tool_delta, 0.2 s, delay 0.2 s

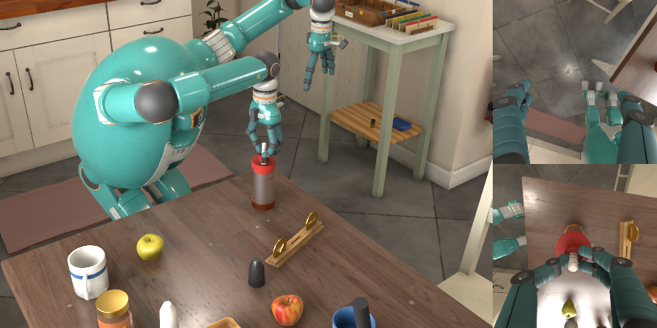R 44 753 1322, 0 100 0, 71 0 -71, 11, tips 0 -16 142, 12 13 146, -12 12 142. L 214 682 1644, 0 100 0, -53 0 -85, 126, tips 0 75 145, 12 -74 147, -12 -74 147. Base. Camera 922, 0 51 86, 100 0 0

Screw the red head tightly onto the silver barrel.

R501500501500501518489t500520491i500477491m500491497 L502500500500500500500 B500500500
